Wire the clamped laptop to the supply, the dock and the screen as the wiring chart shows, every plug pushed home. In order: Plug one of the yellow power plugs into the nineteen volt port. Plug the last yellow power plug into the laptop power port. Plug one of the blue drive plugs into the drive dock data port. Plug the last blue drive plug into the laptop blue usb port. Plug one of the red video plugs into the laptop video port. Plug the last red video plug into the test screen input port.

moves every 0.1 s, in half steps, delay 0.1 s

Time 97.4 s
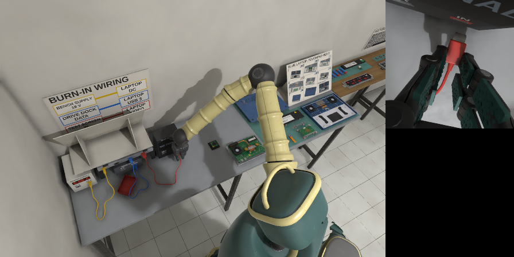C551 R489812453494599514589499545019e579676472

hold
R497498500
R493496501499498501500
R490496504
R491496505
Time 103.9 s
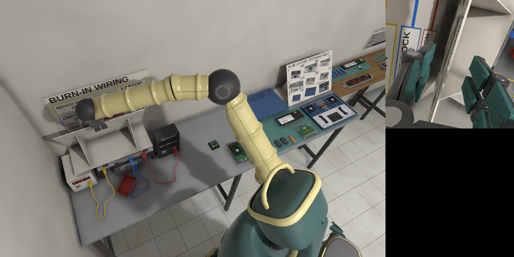C551 R402716435484586548539550423047e528636410

hold
hold
R503500500
hold
hold
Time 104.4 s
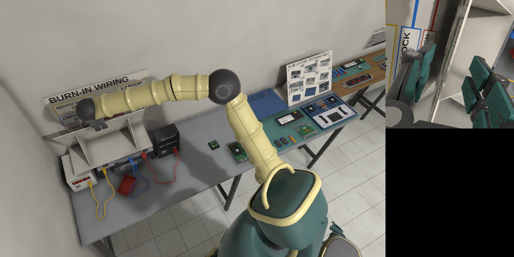C551 R402716435484586548539550423047e528636410

hold
R495522512500500500486
R490544525500500500473
R490552531
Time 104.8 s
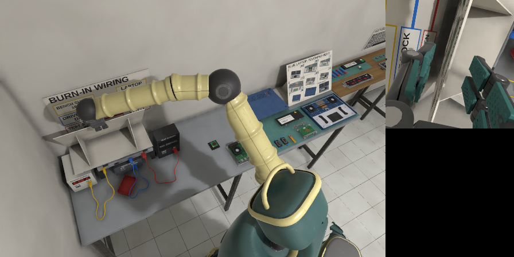C551 R402717436484586548539550423046e528637411

R491544526
R496524514
hold
hold
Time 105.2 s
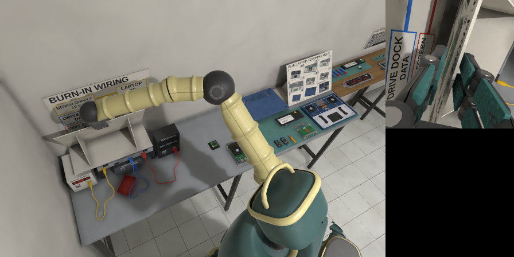C551 R400727442484586548539550423020e524641414

R500498497500500500480
hold
hold
hold
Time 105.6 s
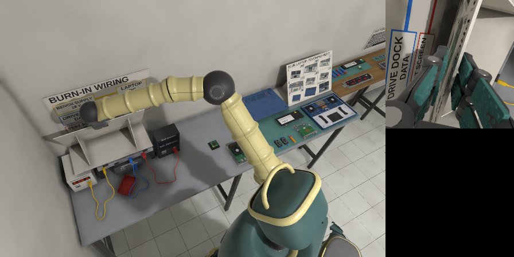C551 R400727441484586548539550423006e524641414

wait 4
R499498499
hold
hold
hold
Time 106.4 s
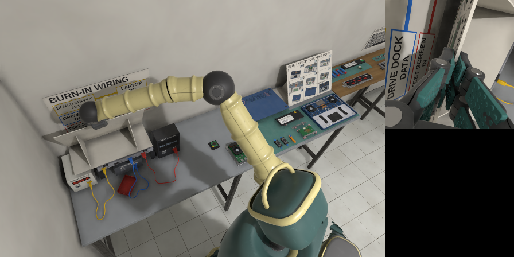C551 R400727441484586548539550423003e524641414

R505480490
R511462479
R524450460e528466475
R535450440e535458467
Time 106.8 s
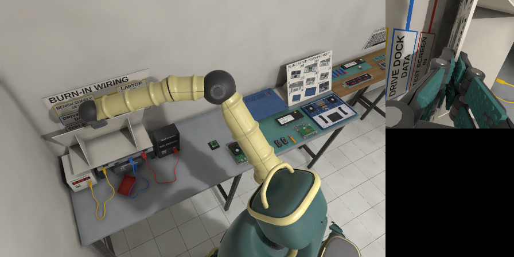C551 R401723440484587548539550423003e526640414

R541454426500502500500e539454466
R547464421497506500500e538456464
R554470425496520498500
R556470437496538498500
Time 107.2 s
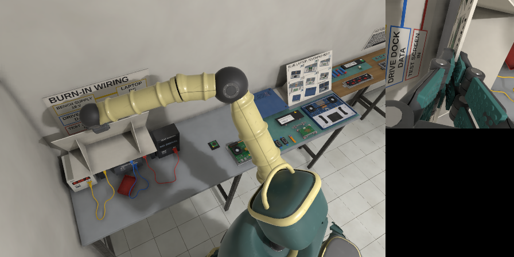C551 R409714425485587547538549421003e534630406

R549474459494552500500
R539482484494558500500
R534488499493562498500
R533488501493564501500e485498474
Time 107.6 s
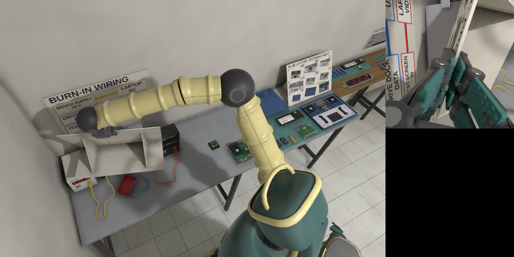C551 R420709416503589545508545411003e535626398

R533486498494564502500e490496477
R533484495496562504500e496504501
R534486499496564504500e503508524
R535490504496564504500e509510540
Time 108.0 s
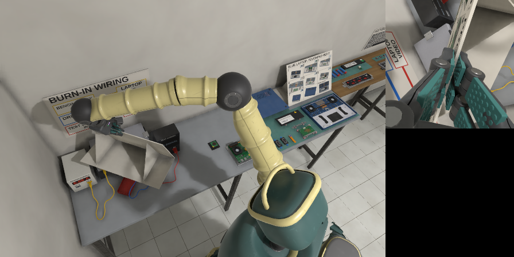C551 R427706415521592534465540415003e533626395

R539492505497562503500e514508541
R545492503499562501500e521502530
R551492503499564501500e529500539
R553494509500564500500e536498543
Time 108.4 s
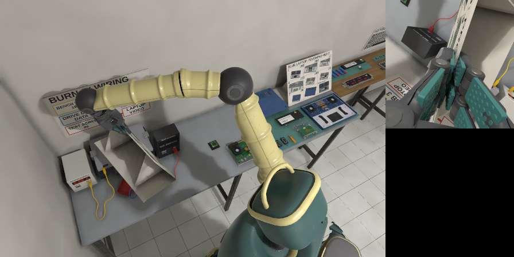C551 R436704416532593518429536440003e536627403

R557498514499564499500e541504552
R557500514500562497500e549510561
R557498511500564497500e554510564
R559498509499564499500e562514573
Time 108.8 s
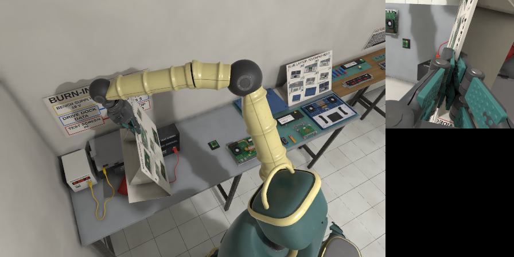C551 R448704418537593501409536480003e545628414

R563504505499564498500e574526590
R572512503499562496500e582534593
R582524497496556493500e588534585
R590532487495552494500e595544590
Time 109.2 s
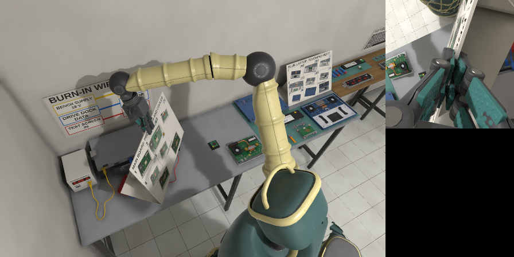C551 R462705419534593485410537525003e561632431

R590538482495548494500e597550585
R590540482493546493500e596558581
R589544480492542491500e594548561
R586548480492540491500e593532538
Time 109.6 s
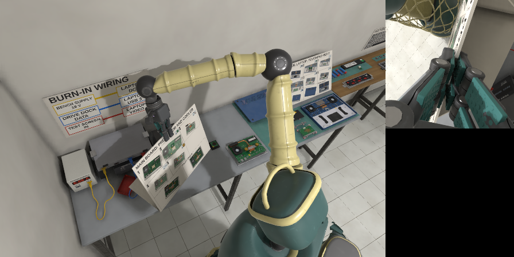C551 R481714416529591470427542554003e582642448

R579556481493538492500e583526528
R570566483493532492500
R555580489492524494500
R540590494493520495500
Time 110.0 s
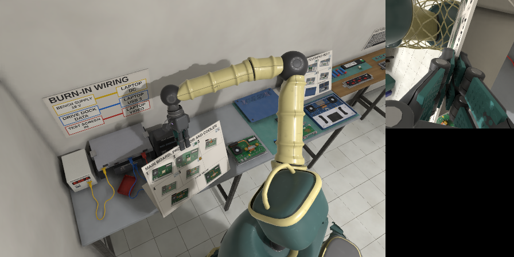C551 R498726412523588458447548570003e601649455

R529594493495514494500
R523592493495510494500e498536525
R514586495496506495500e490536525
R508574501499504498500e486528520
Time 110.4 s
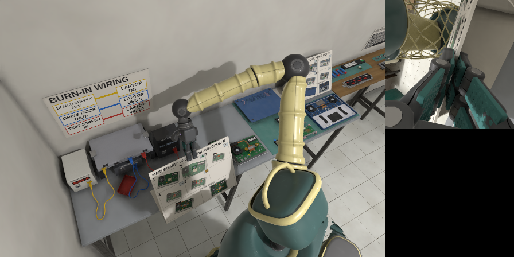C551 R505747410520585451457552574003e605656461

R504556502
R501538499
R500518497499500499500
hold
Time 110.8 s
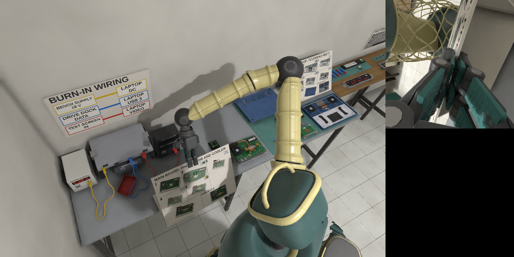C551 R507760411519585451458553574003e602660464

hold
hold
R499498499
R499502499
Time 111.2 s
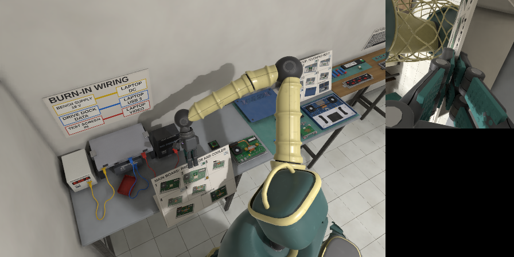C551 R507761410519585450459553574003e602661464

R500504500
R500506500499500499500
R499504499
R499504498
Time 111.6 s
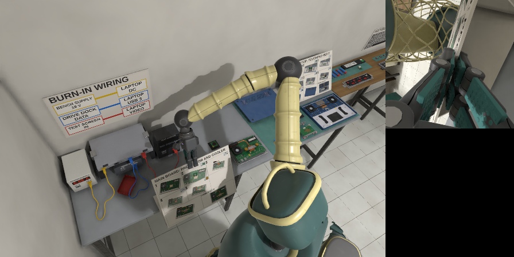C551 R507762411520584450459553574003e601661465

R502504499
R501506499
R499498498
hold
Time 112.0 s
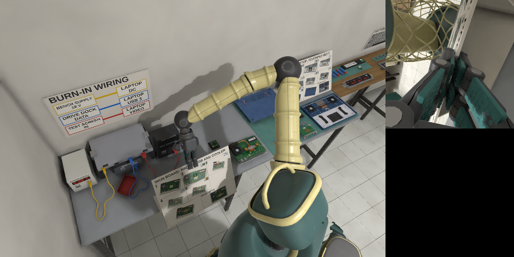C551 R507763410520585451459553574003e600661465

R500498500
hold
hold
hold
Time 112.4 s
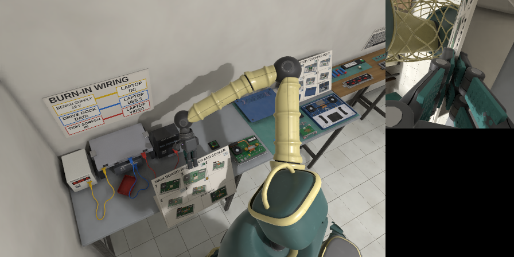C551 R507763410520585450459553574003e600661465

R492498515
R484498530
R478498541
R476500545
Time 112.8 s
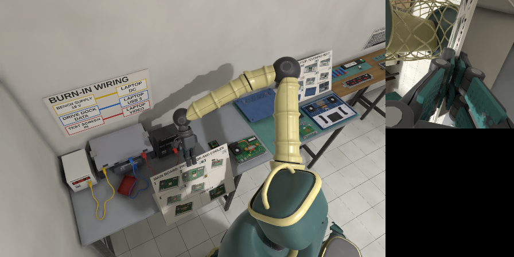C551 R505763415520584450459553574003e600662465

R474500547
R474498547
R474500547
R474500547
